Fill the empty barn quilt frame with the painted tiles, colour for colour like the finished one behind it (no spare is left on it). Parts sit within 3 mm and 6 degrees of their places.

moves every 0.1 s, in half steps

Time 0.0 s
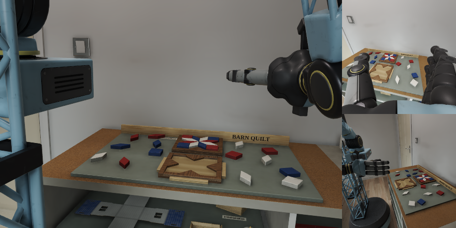C512 R559512412498507600600501502152t500408676i530590678m500590678r470590678e515401336

hold
Ri500503499r500503499
Ri500513494r500513494
Ri500520490r500520490
Ri500528482r500528482
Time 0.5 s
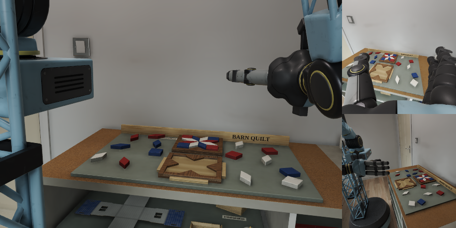C512 R559512412498507600600501502152t500408676i530605672m500590678r470605672e515401336

Ri500522485r500522485
Ri500515489r500515489
Ri500508494r500508494
hold
hold
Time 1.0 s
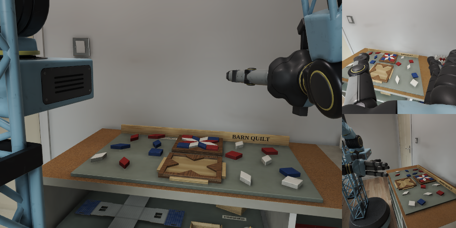C512 R559512412498507600600501502152t500407676i530624657m500590678r470624657e515401336

R498506514496504499500t500504500m500497500e504490525
R497518534488508500500t500507500m500493500e505478558
R494530562480514501500t500510500m500490500
R493538580471520501500t500511500m500489500
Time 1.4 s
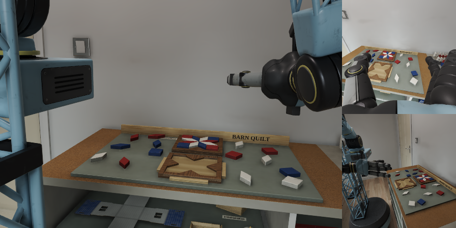C512 R558515418503514599600501497146t500414676i530624658m500583679r470624658e516397345

R490542586469524503500t500510499m500490499
R490544589467524505500t500508499m500489499
R491546592467524505500t500506499m500489499
R491546592466524507500t500506500m500489500
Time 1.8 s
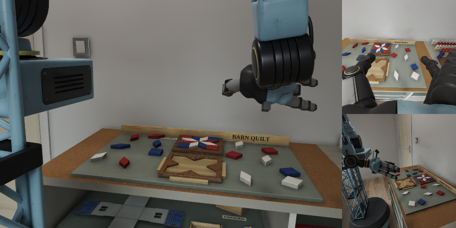C512 R557525436518535592598501480121t500424676i530623658m500569678r470623658e513390359

R491544592466524509500t500507500m500489500
R491544594466524509500t500508500m500489500
R492542590468522509500t500509500m500489500
R491542584472520510500t500509500m500488500
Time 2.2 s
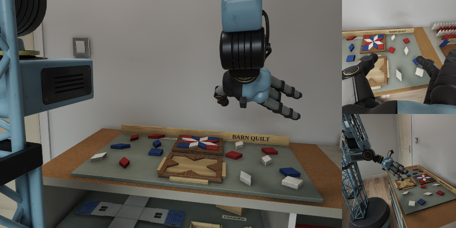C512 R555535454529555578594501465101t500432676i530623658m500557678r470623658e510386379

R493538578474520510500t500509500m500488500
R494534574476520510500t500509500m500488500
R494532572476518510500t500509500m500488500
R495532568478518511500t500509500m500488500
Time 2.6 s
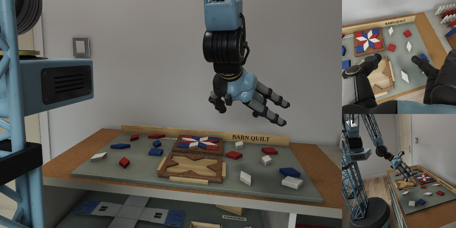C512 R554543469533569564588501453078t500442676i530623658m500543678r470623658e507385397

R497532568478518511500t500509500m500488500
R497534568480518513500t500509500m500488500
R497534570480518513500t500510500m500490500
R497536570480518513500t500512500m500496500
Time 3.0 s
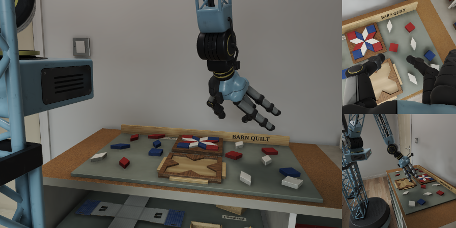C512 R553549481534579551583501444057t500450676i530623658m500530678r470623658e503387416

R496538572480516513500t500512500m500497500e469524602
R496540572479518515500t500512500e469532602
R497542566482516513500t500512500
R496540550486512510500t500501500m500499500
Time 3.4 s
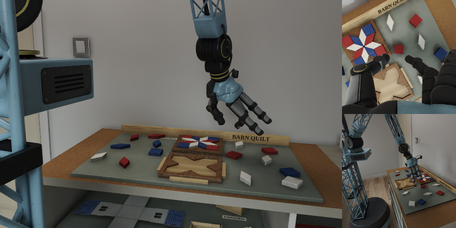C512 R552559496530589534574501433039t500464676i530623658m500526678r470623658e497393435

R498534526491506505500t500505499i500499500m500490498r500499500
R501518508t500502500i500501499m500499501r500501499
Rt500506500i500502498m500501501r500502498
Rt500505500
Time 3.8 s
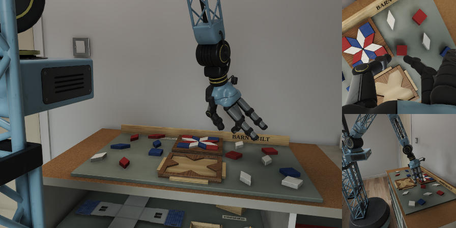C512 R552563500528591529572500431032t500468676i530621660m500523678r470621660e496397442

Rt500504499i500503497m500496498r500503497
Rt500502500i500504496m500501500r500504496
hold
hold
Ri500503497r500503497
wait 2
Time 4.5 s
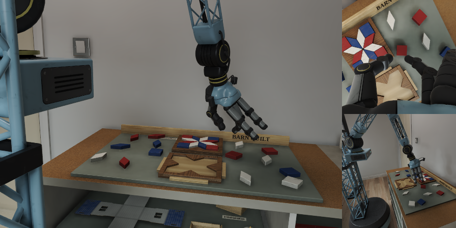C512 R552563500529591529572500431030t500472676i530621661m500525678r470621661e496397442

R510524502
R521550505i500503497r500503497
R531572509500498500500
R533572509
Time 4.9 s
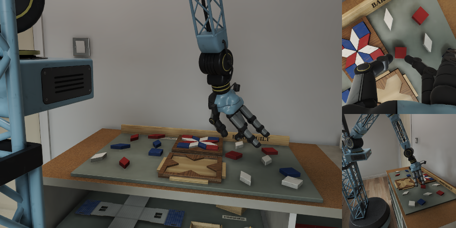C512 R556572501528591529573500431030t500472676i530619662m500525678r470619662e501405445

R523558506502498500500i500503497r500503497
R514542502i500503497r500503497
R506522501i500503497r500503497
Ri500503497r500503497
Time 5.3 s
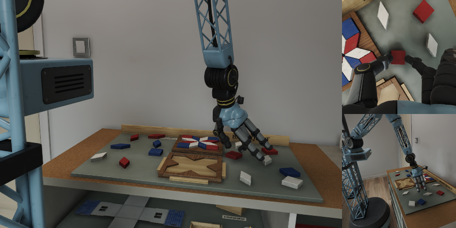C512 R559581502528591530573500432030t500472676i530617663m500525678r470617663e507413446

hold
hold
hold
Ri500506495r500506495
hold
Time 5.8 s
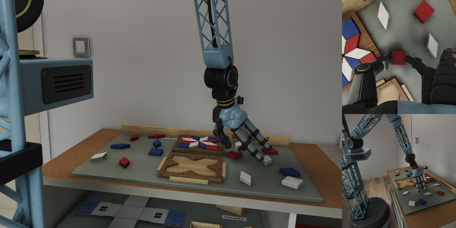C512 R559581502528591530573500432030t500472676i530616664m500525678r470616664e507413446

hold
R500508500500498500500i500505496r500505496
R500514498500496500500i500505496r500505496
R502516498i500505496r500505496
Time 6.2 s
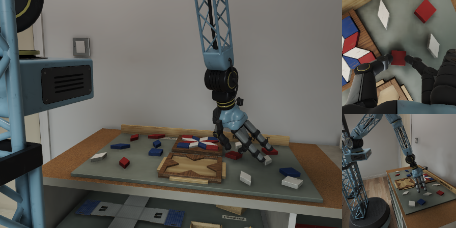C512 R559583502527591531574500433030t500472676i530621660m500525678r470621660e508414446

R500512498i500504496r500504496
R498508500i500503497r500503497
hold
hold
hold
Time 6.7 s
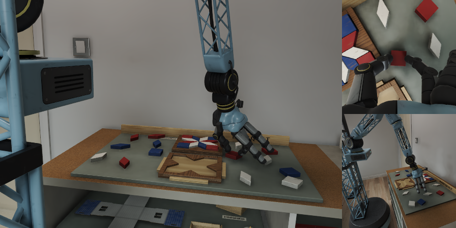C512 R559584502527591531574500433030t500472676i530624657m500525678r470624657e509416447

Rt500504500m500496500
Rt500505500m500495500
Rt500505500m500495500
Rt500505500m500494500
Rt500505500m500499500
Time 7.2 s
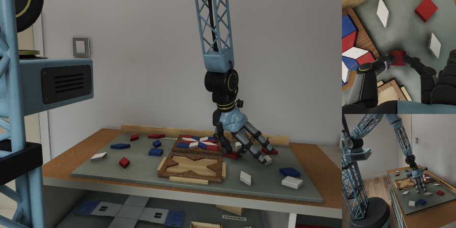C512 R559584502527591531574500433022t500476676i530624657m500522679r470624657e509416447

Rt500505500
Rt500502499i500498502m500495498r500498502
Ri500494505m500494498r500494505
Ri500493506r500493506
Ri500494505r500494505
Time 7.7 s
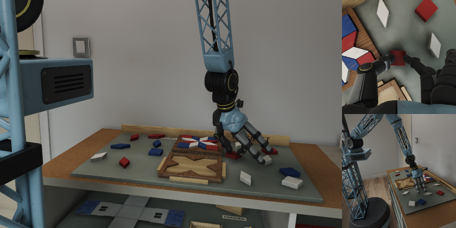C512 R559584502527591531574500433021t500477676i530619662m500521679r470619662e509416446

Ri500494504r500494504
hold
hold
R496476499i500499501r500499501
R486452496500498500500
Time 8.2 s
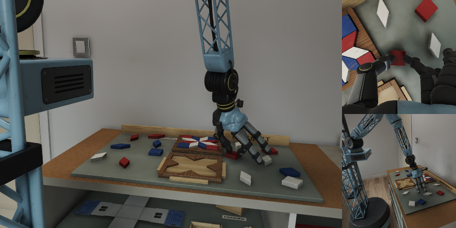C512 R559583502527591531574500433021t500477676i530614665m500521679r470614665e509414446

R459440487500494500500
R429448478500490500500
R409462473500486500500
R402472470498484500500
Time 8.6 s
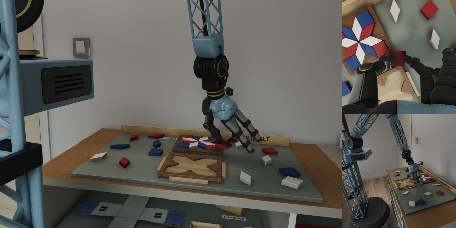C512 R547573498526591533579500438021t500477676i530614666m500521679r470614666e502402442

R398484469498484500500
R395492471500484500500
R398500469500484502500e469478505
R402504470500484502500e472486512
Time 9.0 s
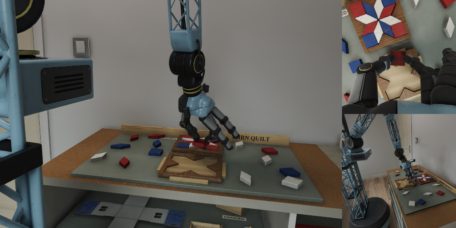C512 R526570491522591535585500447021t500477676i530614666m500521679r470614666e494396442

R411516473500486502500
R429526478500490502500
R458532485500494502500
R479530495
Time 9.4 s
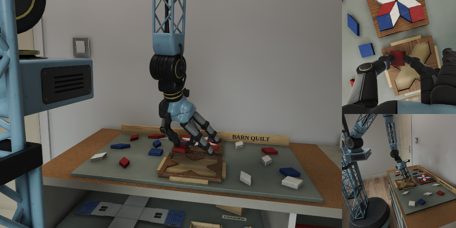C512 R511575487519591537589500454021t500477676i530614666m500521679r470614666e492397447

R494520499
hold
hold
hold
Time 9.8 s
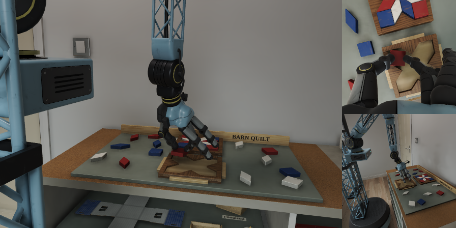C512 R510577487519591537589500454021t500477676i530614666m500521679r470614666e493400448

hold
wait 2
R502506500500496500500
R504514501500492500500
R504520501500492500500
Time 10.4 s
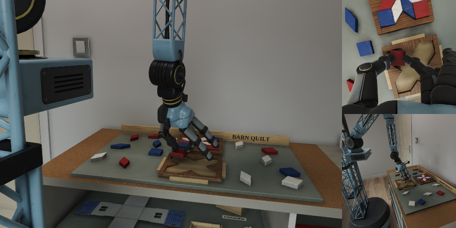C512 R510579487518591537590500457021t500477676i530614666m500521679r470614666e494401448

R500520500500494500500
R495514503500484500500
R497508508500470500500
R498502510500462500500
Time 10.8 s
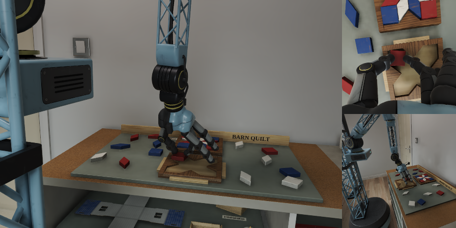C512 R510582488513591539595500468021t500477676i530614666m500521679r470614666e499404447

R496502510500464500500
R495500507500476500500
hold
R500500500
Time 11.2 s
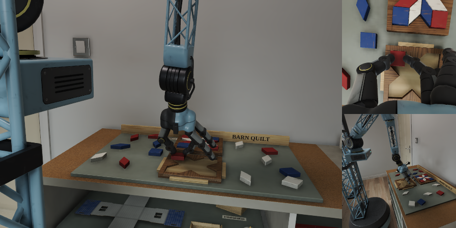C512 R509582489507591540599499485021t500477676i530614666m500521678r470614666e503405442

hold
hold
Rt500501500i500502498m500497499r500502498
Rt500498500i500507494m500502500r500507494
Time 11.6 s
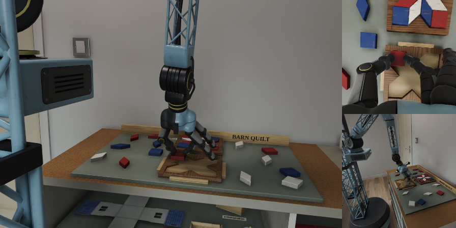C512 R509582489507591540599500485021t500477676i530614666m500521678r470614666e504405442

Rt500496500i500511492m500505500r500511492
Rt500496500
hold
hold
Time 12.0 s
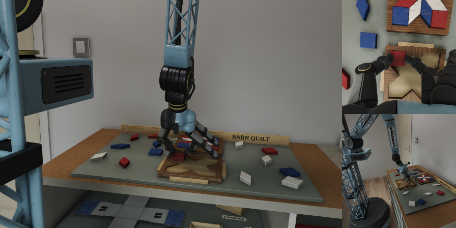C512 R509582489507591540599500485029t500473676i530624657m500525679r470624657e504405442

hold
R500496500
R498476502
R491456509498500502500
R467448527489502502500
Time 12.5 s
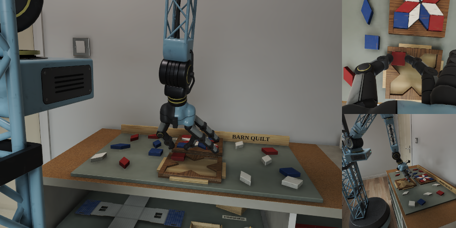C512 R508576490506592539599500484030t500472676i530624657m500526679r470624657e502401440

R444456546481502503500
R428476559477502502500
R428496559477502502500
R437518551481502503500
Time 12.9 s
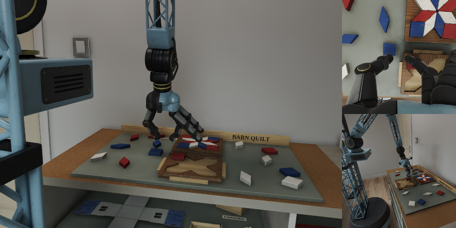C512 R494573501505597525598500483030t500472676i530624657m500526679r470624657e484395450

R449534542483500503500
R468540525489500502500
R486536512
R498524502498500500500
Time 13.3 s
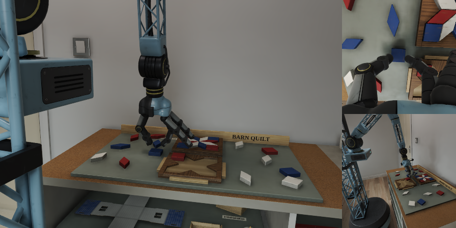C512 R489580505504598519598500482030t500472676i530624657m500526679r470624657e477401461

hold
R500502500500500500500
hold
hold
